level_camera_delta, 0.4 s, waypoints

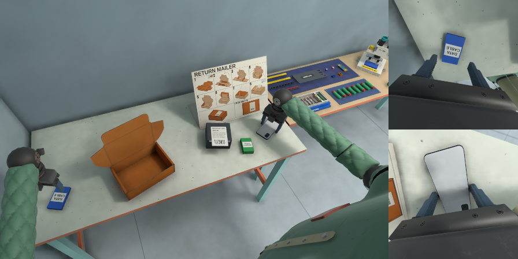R 441 992 818, 0 100 0, 74 0 -67, 79. L -527 908 409, -1 100 0, 100 1 -7, 74. Base. Camera 1007, 3 78 62, 100 -4 0

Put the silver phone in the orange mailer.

R500501501500500500490 L499501501500500500500
